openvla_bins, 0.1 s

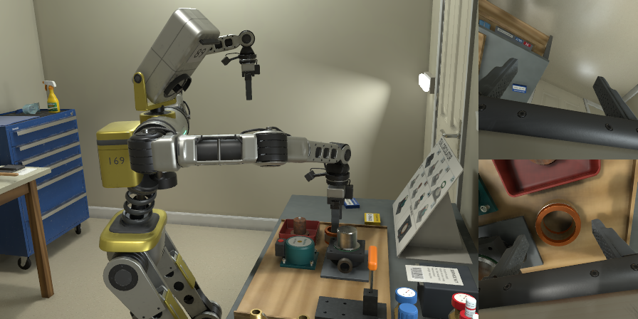R 290 184 1374, 4 97 25, 29 -25 92, 92. L 37 -247 1768, 4 97 25, 0 -25 97, 110. Base. Camera 615, -4 -97 -25

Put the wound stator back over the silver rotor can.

129 137 130 128 128 128 213 128 128 128 128 128 128 255 128 128 128
